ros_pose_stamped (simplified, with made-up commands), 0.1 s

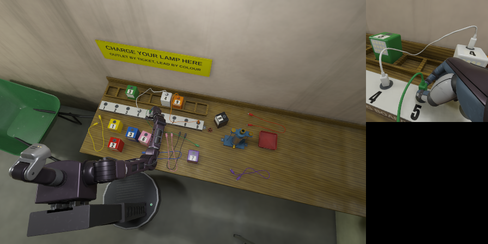R 527 -329 63, 27 54 -80, 93 -37 7, 1, tips 16 30 104, 14 50 105, 6 37 53, -9 36 47, -18 35 43. Base. Camera -108 -501 1387, 37 -3 -93, -12 -99 -1
pose: {position: {x: 0.5272, y: -0.3294, z: 0.0632}, orientation: {x: -0.779, y: -0.542, z: -0.279, w: 0.150}}
gripper: {position: 0.0015}
thumb: {thumb_x: 0.0158, thumb_y: 0.0296, thumb_z: 0.1040}
index: {index_x: 0.0137, index_y: 0.0500, index_z: 0.1050}
middle: {middle_x: 0.0058, middle_y: 0.0373, middle_z: 0.0530}
ring: {ring_x: -0.0086, ring_y: 0.0363, ring_z: 0.0470}
little: {little_x: -0.0185, little_y: 0.0355, little_z: 0.0430}
base: {forward: 0.0000, left: 0.0000, turn_left: 0.000}

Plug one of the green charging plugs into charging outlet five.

pose: {position: {x: 0.5257, y: -0.3287, z: 0.0621}, orientation: {x: -0.782, y: -0.539, z: -0.271, w: 0.159}}
gripper: {position: 0.0000}
thumb: {thumb_x: 0.0148, thumb_y: 0.0486, thumb_z: 0.0966}
index: {index_x: 0.0172, index_y: 0.0308, index_z: 0.0969}
middle: {middle_x: 0.0057, middle_y: 0.0373, middle_z: 0.0531}
ring: {ring_x: -0.0091, ring_y: 0.0358, ring_z: 0.0465}
little: {little_x: -0.0182, little_y: 0.0355, little_z: 0.0431}
base: {forward: 0.0000, left: -0.0002, turn_left: 0.000}
